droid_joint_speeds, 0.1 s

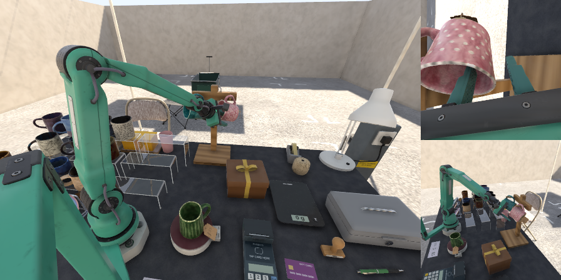R joints -10 6 116 2 -128, 540 95 271, 81 14 -57, -34 -68 -65, 45. Camera 35 -449 609, 53 67 -52, 79 -62 0

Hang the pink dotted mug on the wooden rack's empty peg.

[-0.02, -0.40, 0.22, 0.18, -0.01, 0.59]
